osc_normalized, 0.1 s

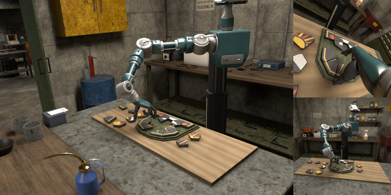R 266 -538 83, 0 -1 -100, -24 97 -1, 96, tips 15 -10 123, 24 102 126, 6 104 125, -10 40 66, -21 39 59. Base. Camera 1536 -539 636, -95 2 -32, 4 100 -6

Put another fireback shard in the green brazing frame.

[-0.088, -0.006, 0.002, -0.004, -0.001, -0.182, -1.00, 0.000, 0.000, 0.000, 0.000, 0.000, 0.000, 0.000, 0.000, 0.000, 0.000, 0.000, 0.000, 0.000, 0.000, 0.000, 0.000, 0.000, 0.000]
